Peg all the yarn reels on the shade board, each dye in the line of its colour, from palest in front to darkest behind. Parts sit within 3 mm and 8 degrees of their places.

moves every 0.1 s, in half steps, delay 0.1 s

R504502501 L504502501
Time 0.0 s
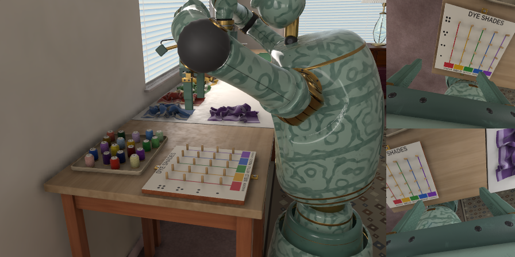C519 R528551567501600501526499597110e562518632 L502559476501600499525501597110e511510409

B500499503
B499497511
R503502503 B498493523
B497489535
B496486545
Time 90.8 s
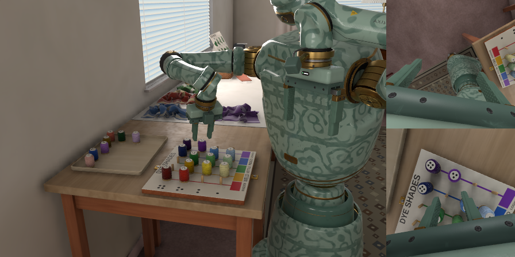C519 R500604529490596526592499539042e480546583 L563559427501600500448501585110e627521397

R398502538498478498500
R398502538498478500500
R398502540496478501500
R400502540496480499500
R398502538498480498500
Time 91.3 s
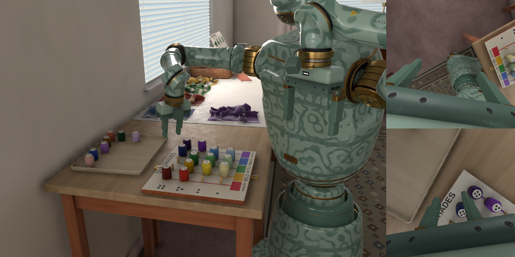C519 R474605538487597520583499556042e484543600 L563559426501600500448501585110e627521397

R400502538498478498500
R398502538498478498500
R400502538498478498500
R400502538498478500500
R400502538498480500500
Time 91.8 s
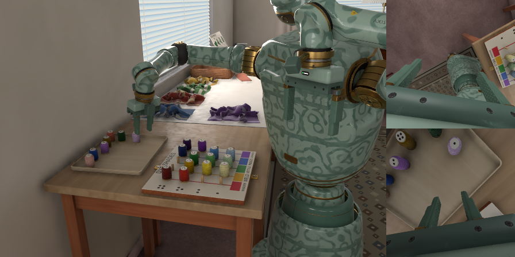C519 R447605548487598515571498571042e486543604 L563559427501600500448501585110e627521397

R400502538498480498500
R399502536498478498500
R399502536498478498500
R405508535498478498500
R434526524498482498500
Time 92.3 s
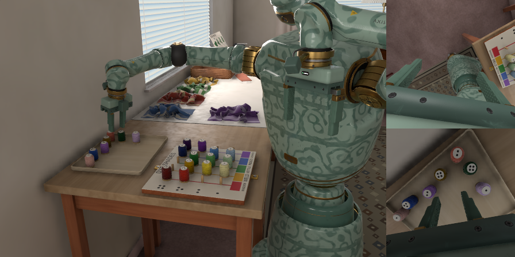C519 R421604558487599511557499582042e483544597 L563559427501600500448501585110e627520397

R464542512498488500500
R486534503500492500500
R498516498
hold
hold
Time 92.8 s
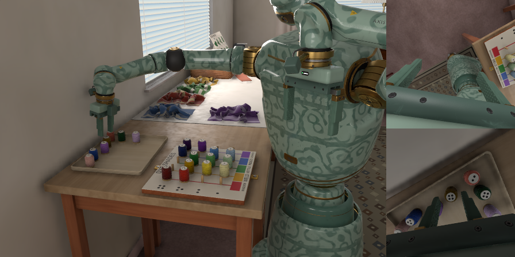C519 R414610560487599509549499587042e482547593 L563559427501600500448501585110e627520397

R500526500
R500548500
R500552500
R500540500
R502522500
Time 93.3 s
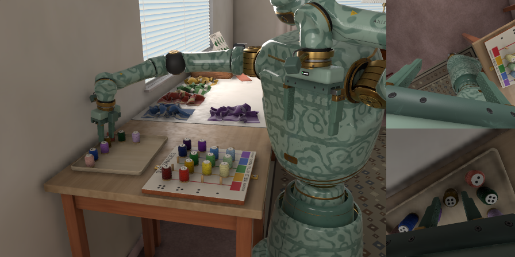C519 R414619560487599509549498587042e482552592 L563559427501600500448501585110e627521397

hold
hold
R500502500500502500483
hold
hold
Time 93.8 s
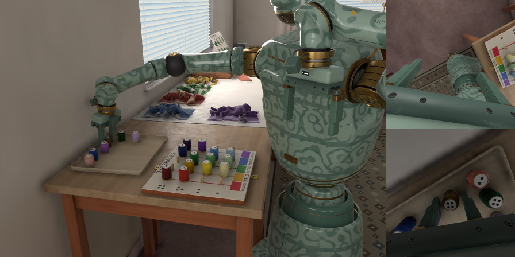C519 R414620560487599509550499587030e482552591 L563559427501600500448501585110e627520397

hold
R502496500
R507472496
R516446488
R538442467
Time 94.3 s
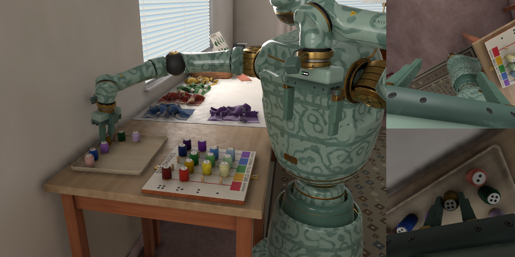C519 R415615559487599509550499587030e482549593 L563559427501600500448501585110e627521397

R562454446
R580472432
R585484427
R586494424
R584498425
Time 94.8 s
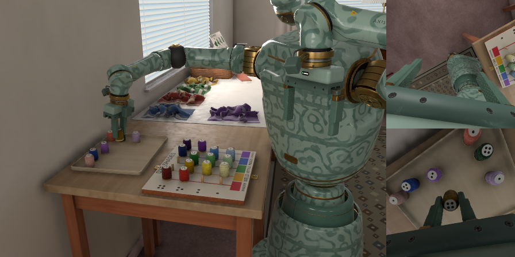C519 R434607542487599509550499587030e483544596 L563559427501600500448501585110e627520397

R584500425
R586502424
R586502424
R586504424
R586504424
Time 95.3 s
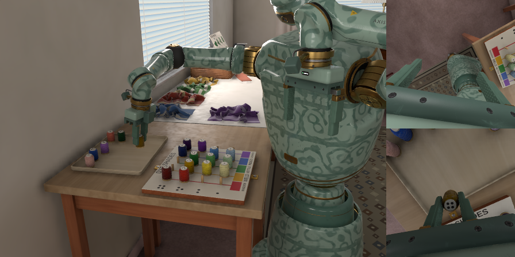C519 R456607523487599509550499587030e481544587 L563559427501600500448501585110e627520397

R585502427
R586502424e493506438
R583502427
R571506438
R552506454
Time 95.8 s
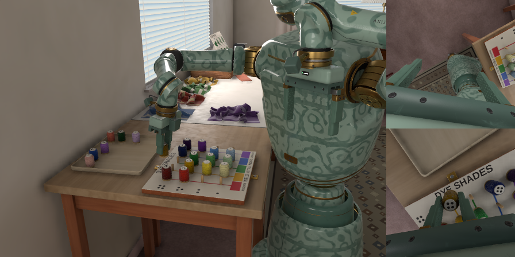C519 R478608503487599509550499587030e479545571 L563559426501600500448501585110e627520397

R531506475
hold
hold
hold
hold
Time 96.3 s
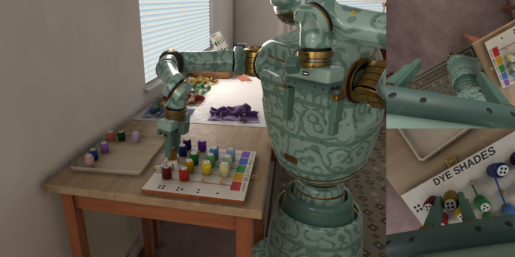C519 R481608501487599509550499587030e480546568 L563559427501600500448501585110e627520397

R500514500
R500526500500500502500
R500534500
R500536500
R500534500
R500528500
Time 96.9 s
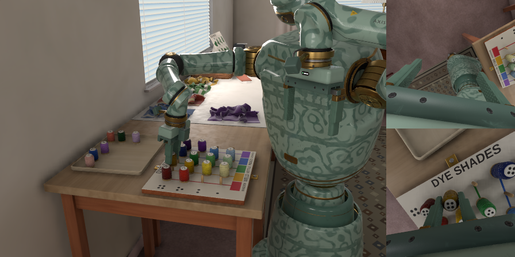C519 R481616501486599509550499587030e480550567 L563559427501600500448501585110e627520397

R500516500
R500508500500500500512
R500504500
hold
hold
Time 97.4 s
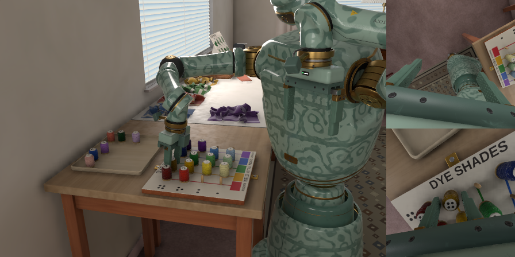C519 R481618501486599509550499587042e480551567 L563559426501600500448501585110e627520397

R502496502
R500470502
R497444507
R482438528
R461448555
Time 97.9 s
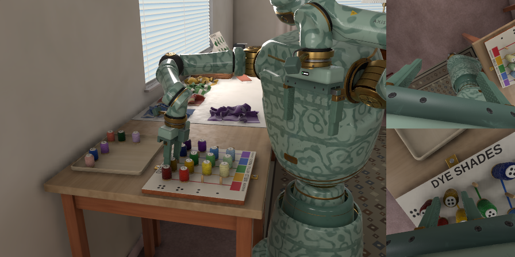C519 R480610502486599509550499587042e479546570 L563559426501600500448501585110e627520397

R444474575
R438492585
R435500588
R435502589
R435502588
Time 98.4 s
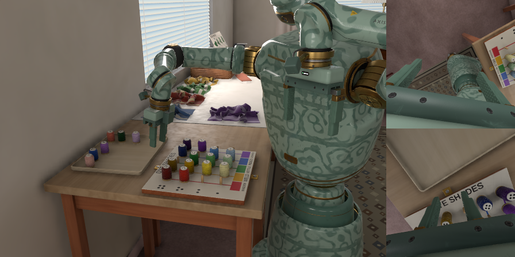C519 R463605524487599508550499587042e481543590 L563559427501600500448501585110e627521397

R435500588
R435500588
R435502588
R435502588
R437502587
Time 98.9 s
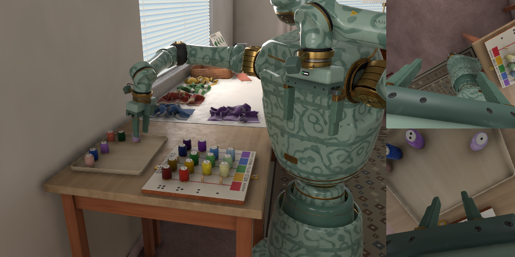C519 R448605545487599509550499587042e487543606 L563559427501600500448501585110e627521397

R437500587
R437500587
R435502588
R438510583
R454526563
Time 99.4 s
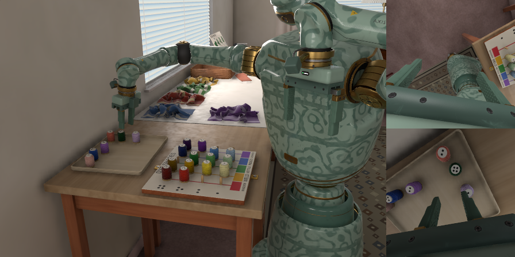C519 R430605567487599509550499587042e490544612 L563559427501600500448501585110e627520397

R473540536
R491530514
hold
R502502500
hold
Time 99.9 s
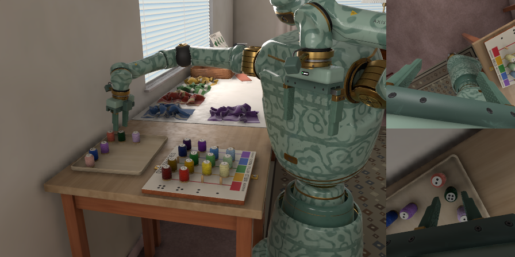C519 R425610574487599509550499587042e490546612 L563559427501600500448501585110e627520397

R500506500
R500526498498498500500
R500546498
R500550500
R500538500
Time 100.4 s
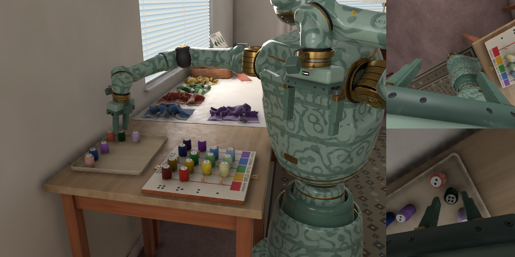C519 R425618574487599508549499587042e489549611 L563559427501600500448501585110e627520397

R502522500
hold
hold
R500500502500500500483
hold
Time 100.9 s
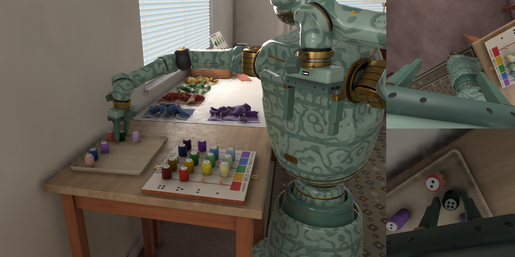C519 R425620574487599508549499587042e489550611 L563559427501600500448501585110e627520397

R500502500
hold
R502496500
R503472497500500500495
R510444492
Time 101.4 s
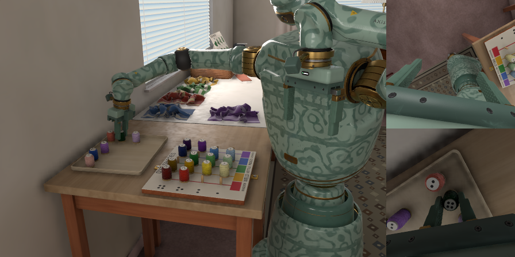C519 R425618574487599508549499587030e489549612 L563559427501600500448501585110e627521397

R531434471
R555444449
R567462432
R574476425
R576488425
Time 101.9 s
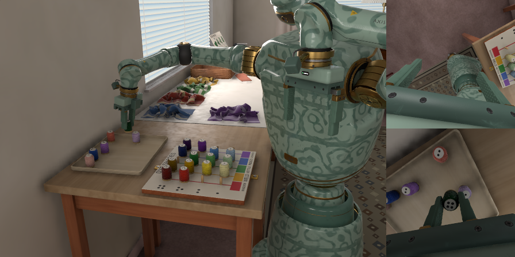C519 R439605561486599508549500587030e490544613 L563559427501600500448501585110e627520397

R579494422
R579500422
R579502420
R579504420
R579504422
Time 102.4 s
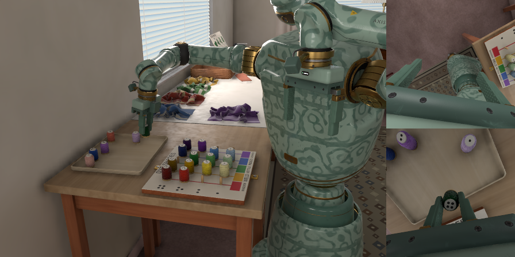C519 R459604541486599508549500587030e486544605 L563559427501600500448501585110e627520397

R579504422
R577502422
R576506425
R574510427
R564518437
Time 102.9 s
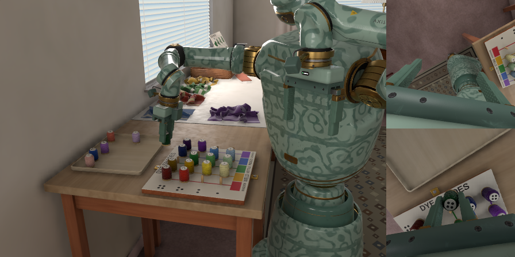C519 R479605521486599508549500587030e481544588 L563559427501600500448501585110e627520397

R546520455
R524516477
hold
R500502500
hold
R500504500
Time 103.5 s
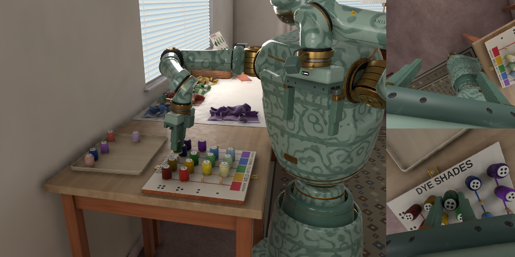C519 R485608515486599508549500587030e480546581 L563559427501600500448501585110e627520397

R500514500
R500526502
R500534502
R500536500
R500532500
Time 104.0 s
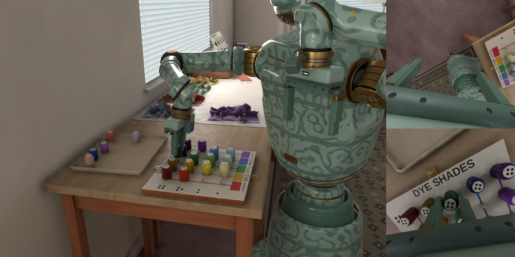C519 R485615515487599508549500587030e480549581 L563559427501600500448501585110e627520397

R500528500
R500518500
R502510500500500500512
hold
hold
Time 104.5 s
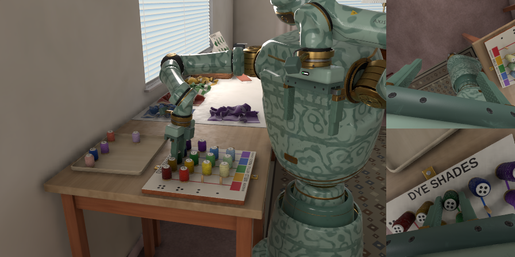C519 R485618515487599508549500587042e480551580 L563559426501600500448501585110e627520397

hold
R500496502
R500470502
R495444505
R474438524
R449450548
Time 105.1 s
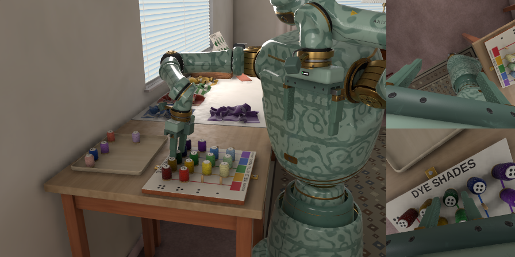C519 R484610516486599508549500587042e480546583 L563559426501600500448501585110e627520397

R430474564500500502500
R421492570503500503500
R417500573503500505500
R417502573503500505500
R417500573503500505500
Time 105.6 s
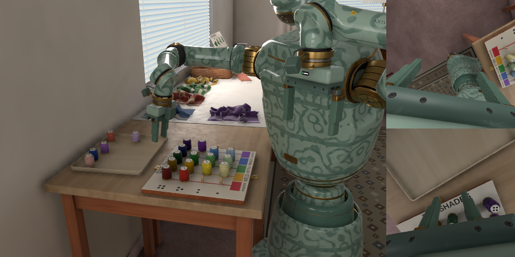C519 R462605534484598509549500587042e484543600 L563559426501600500448501585110e627521397

R417502573505500505500
R417500573503502505500
R417500573503502505500
R417500573503500505500
R417502573504500507500
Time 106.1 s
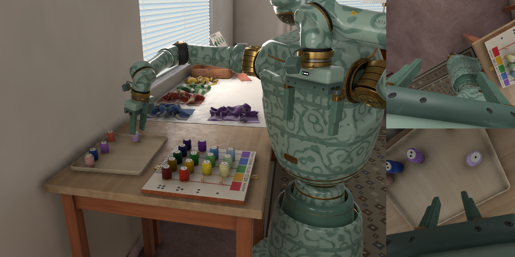C519 R443605551481597512550499587042e487543608 L563559427501600500448501585110e627521397

R419502572504500507500
R419502570503500505500
R415502571503500505500
R420508568503500505500
R441524551503500505500
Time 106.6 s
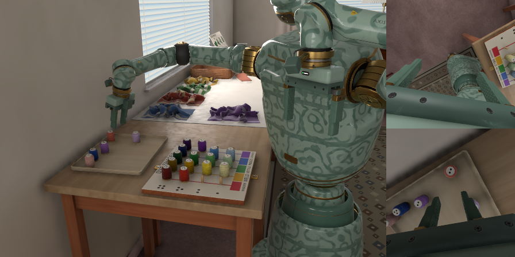C519 R419605571476596515549499587042e488544608 L563559427501600500448501585110e627520397

R465538530503500505500
R484530512
hold
hold
hold
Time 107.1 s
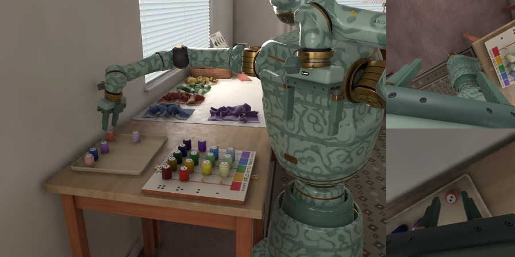C519 R414610575474595516549499587042e487547607 L563559427501600500448501585110e627520397

R500526500
R500548500
R500552500
R502540498
R502522498
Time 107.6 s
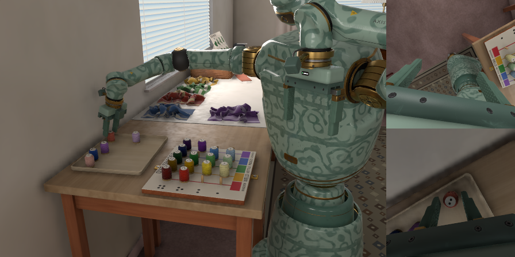C519 R414618575474595516549499587042e486551606 L563559427501600500448501585110e627520397

hold
hold
R502502502500500500483
hold
hold
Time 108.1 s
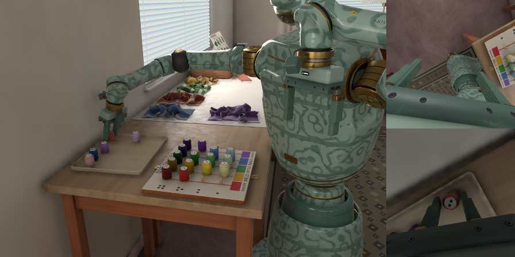C519 R414620575474595516549499587030e486551606 L563559427501600500448501585110e627520397

hold
R500498500
R503472497
R510444490
R530434469
R552442448
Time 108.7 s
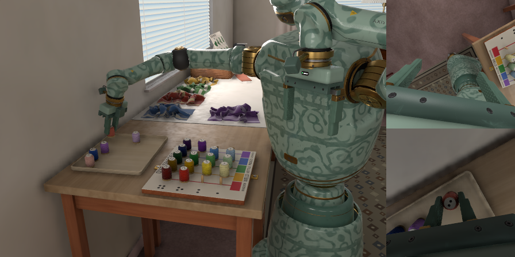C519 R417611572474595516549499587030e487547607 L563559427501600500448501585110e627520397

R567460431
R572476423
R575488419
R575496421
R575500421
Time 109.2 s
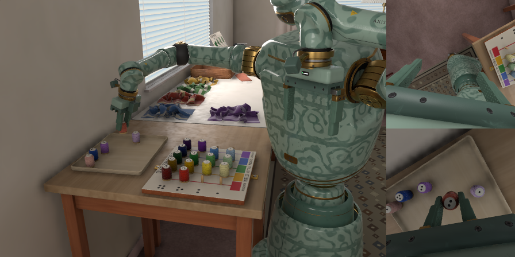C519 R435604553474595516550499587030e486543606 L563559427501600500448501585110e627520397

R577502418
R577502418
R577502418
R575502421
R575502421
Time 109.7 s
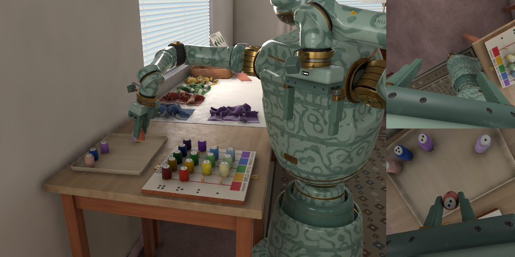C519 R457604530474595516550499587030e482542594 L563559427501600500448501585110e627520397

R575502421
R577502420
R577504420
R575502421
R575502421
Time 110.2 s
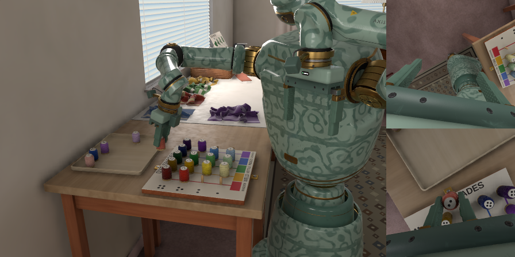C519 R476604509474595516550499587030e480542573 L563559427501600500448501585110e627520397

R575502421
R577502420
R577502420
R575506421
R572510425
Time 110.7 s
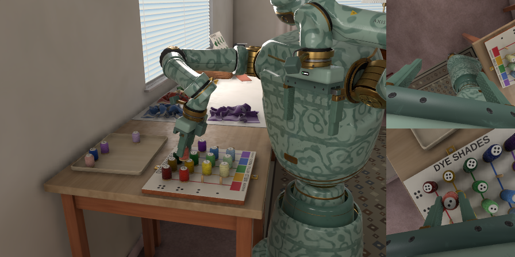C519 R494604491473595516550499587030e484542549 L563559426501600500448501585110e627520397

R562516438e526516429
R546520455
R524516477
R507508492
hold
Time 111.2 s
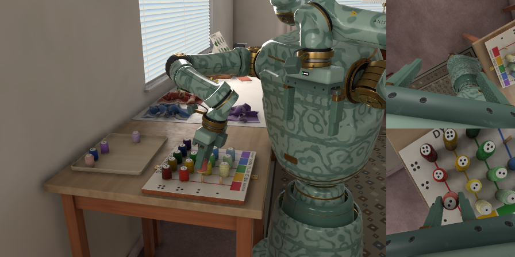C519 R504607481473595516550500587030e488545537 L563559426501600500448501585110e627521397

R500502502
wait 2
R500512500
R500524500
R500534500
R500536500
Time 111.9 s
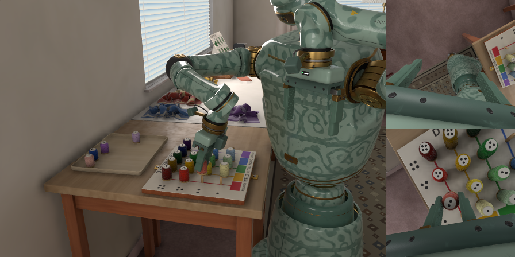C519 R504610481473595516550500587030e488548537 L563559426501600500448501585110e627521397

R500534500
R500528502
R500518500
R500510500500500500512
hold
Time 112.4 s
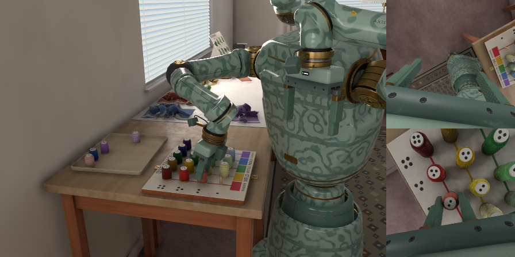C519 R504617481473595515549500587030e489552536 L563559427501600500448501585110e627521397

hold
hold
R502496502
R500468502
R493440508
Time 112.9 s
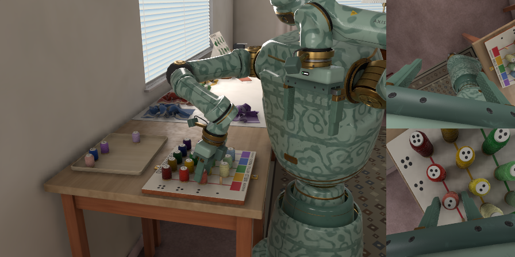C519 R503613481473595515549500587042e488550536 L563559426501600500448501585110e627521397

R469438525
R439454548e473466565
R417476563500502500500
R410494568500506500500
R409500571500508500500
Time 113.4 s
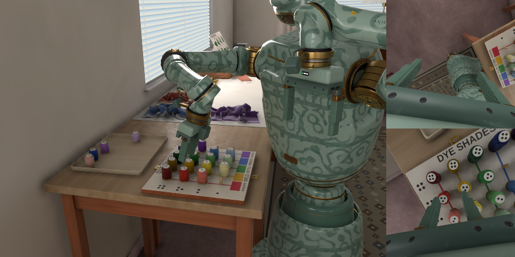C519 R488605492474595516551500586042e482543552 L563559427501600500448501585110e627521397

R407502571500508500500
R407502571500508500500
R407502571500510502500
R407500573500510502500
R407500571502508502500
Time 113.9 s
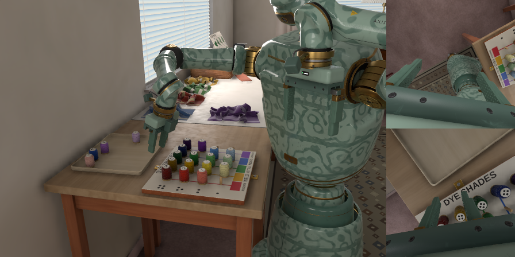C519 R463605511475595518558500582042e480542572 L563559426501600500448501585110e627521397

R408500569500508500500e503500551
R409502571500510500500e504504546
R411502570500510502500e504502540
R409502571500508502500e502502530
R408502569500508500500
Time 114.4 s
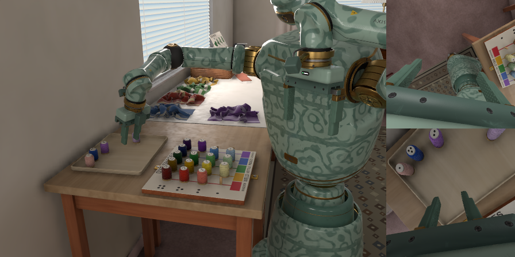C519 R439605529477595520564499577042e480543583 L563559427501600500448501585110e627521397

R411502570500508500500
R409502571500508502500
R416506565500508502500
R435524549500508502500
R461538529500506502500
